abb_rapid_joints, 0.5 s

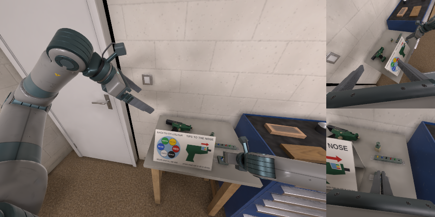R joints 82 51 -106 131 -151 71 87, 603 -208 72, 65 9 -76, 14 -99 0, 4. L joints 90 58 -44 138 -89 94 29, 501 225 419, 60 -32 -73, -67 -70 -24, 128. Torso joints 741. Base. Camera 140 27 636, 80 25 -55, 30 -96 0
T_ROB_R: MoveAbsJ [81.7,50.6,-105.6,130.8,-151.2,70.8,87.5], vmax, fine, tool0;
T_ROB_R: g_MoveTo 4.4;
T_ROB_L: MoveAbsJ [90.3,58.4,-44.2,138.0,-89.3,93.8,29.5], vmax, fine, tool0;
T_ROB_L: g_MoveTo 128.0;
Set_torso [741.1];
Set_base [0.0,0.0,0.0];

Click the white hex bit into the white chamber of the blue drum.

T_ROB_R: MoveAbsJ [79.9,49.8,-106.1,129.9,-153.3,70.4,88.3], vmax, fine, tool0;
T_ROB_R: g_MoveTo 0.0;
T_ROB_L: MoveAbsJ [90.3,58.4,-44.1,138.0,-89.3,93.8,29.5], vmax, fine, tool0;
